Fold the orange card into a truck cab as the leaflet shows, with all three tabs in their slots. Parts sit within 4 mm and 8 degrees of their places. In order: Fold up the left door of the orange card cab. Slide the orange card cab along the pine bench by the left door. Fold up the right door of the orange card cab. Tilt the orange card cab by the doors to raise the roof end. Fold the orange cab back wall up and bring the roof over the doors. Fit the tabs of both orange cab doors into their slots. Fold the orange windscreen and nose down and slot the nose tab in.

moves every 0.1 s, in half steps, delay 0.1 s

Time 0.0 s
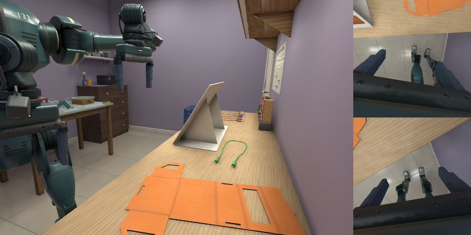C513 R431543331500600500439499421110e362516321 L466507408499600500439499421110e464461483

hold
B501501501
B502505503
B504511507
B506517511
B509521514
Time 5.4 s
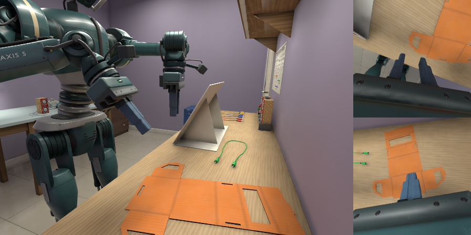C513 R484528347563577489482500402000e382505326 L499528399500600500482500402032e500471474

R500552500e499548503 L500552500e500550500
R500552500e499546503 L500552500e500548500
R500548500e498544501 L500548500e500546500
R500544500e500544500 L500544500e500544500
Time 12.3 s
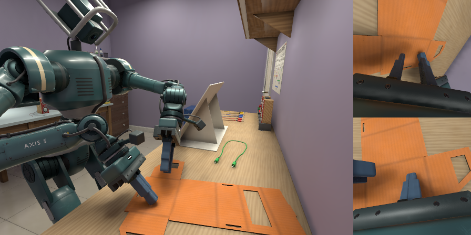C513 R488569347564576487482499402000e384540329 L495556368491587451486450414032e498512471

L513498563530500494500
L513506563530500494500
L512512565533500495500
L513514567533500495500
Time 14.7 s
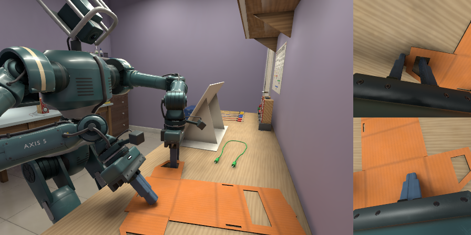C513 R488569347564576487482499402000e384540329 L499570397500600500483500402033e499508472

L501482493496500502500
L500476491492500502500
L499468489484500503500
L498460487478500504500
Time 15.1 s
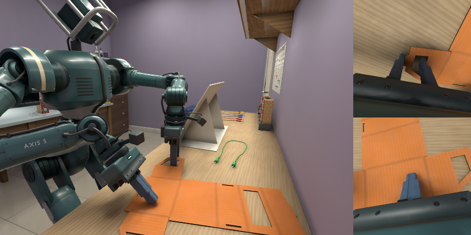C513 R488569347564576487482499402000e384540329 L499564396498600492483492402032e500506474

L498456483471500505500
L498452477466500508500
L497452470463500507500
L494454465463500507500
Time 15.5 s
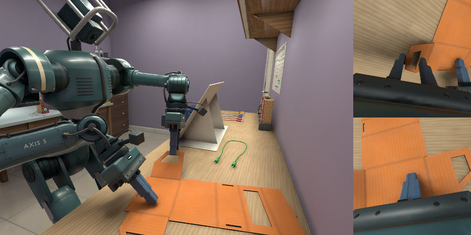C513 R488569347564576487482499402000e384540329 L498553390494594468483467407032e502506483

L492458457463500507500
L492460451466500508500
L491464444470500506500
L489472436473500504500
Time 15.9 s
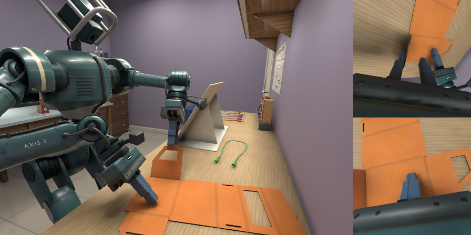C513 R488569347564576487482499402000e384540329 L497546381490585448485447416032e502508485

L488484430476500505500
L488496426478500504500
L487510428481500503500
L487522433484500503500
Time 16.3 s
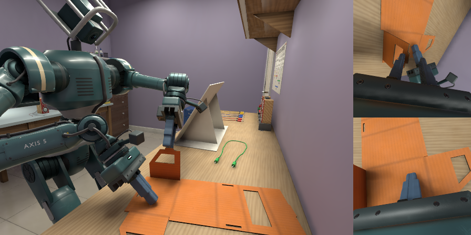C513 R488569347564576487482499402000e384540329 L493545365488574434487433427032e500513477

L490530438486500503500
L492538444486500503500
L492542453487500502500
L492544461489500501500
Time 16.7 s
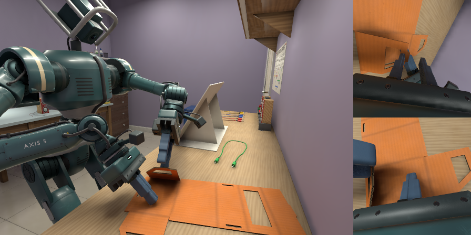C513 R488569347564576487482499402000e384540329 L492553353486568428488426433032e495519469

L494542470492500502500
L497538479494500501500
L497530486496500502500
L498524492498500501500
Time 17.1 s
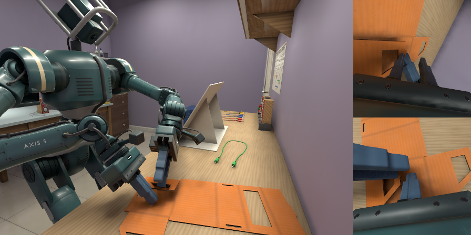C513 R488569347564576487482499402000e384540329 L491560349486565425489424436032e492525466

L500516496
hold
hold
R496502497
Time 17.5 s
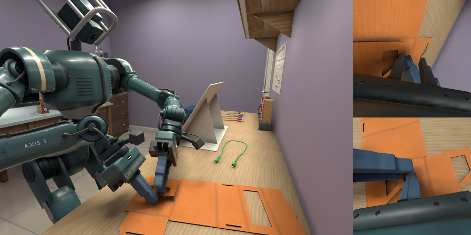C513 R488569347564576487482499402000e384540329 L491561349486564425489423437032e491526465

R494490492
R488482479503500505500
R485480474503500510500
R486484471502500513500
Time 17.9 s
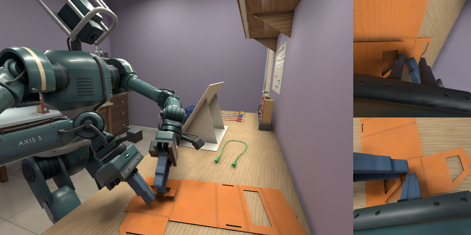C513 R486566344561579489482499402000e382537327 L491561349486564425489424437032e491526465

R489488472502500513532
R495490480503500516500
R502492490503500521500
R507494496504500522500
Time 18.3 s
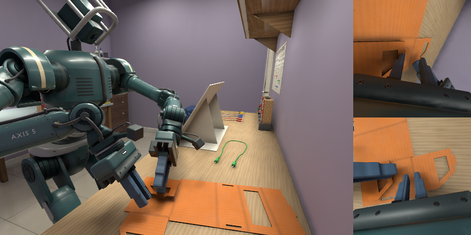C513 R485563340551586490482499402021e386534326 L491561349486564425489424437032e491526465

R509494496505500524500
R508494494503500525500
R508494494503500525500
R510494493503500525500
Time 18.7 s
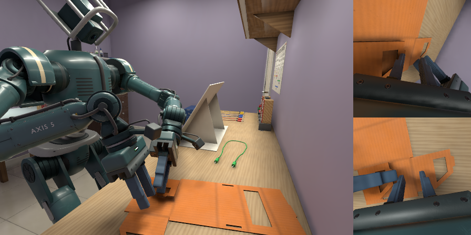C513 R486562339534594493483499402032e397533327 L491561349486564425489423437032e491526465

R512494492505502524500
R514492491505502524500
R514490491504502522500 L493500504503502501500
R513490489503502521500 L492488511513504498500
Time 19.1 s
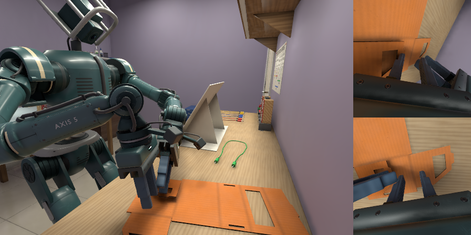C513 R487561338515599497483500401032e409531330 L492561349488564424490423437032e491525465

R511492490503502519500 L491472518522504496500
R505496497503502519500e535478507 L504454522527502496500
R504498498502502517500e528470502 L505452529530500497500
R501498497501500511500 L509456542533500495500
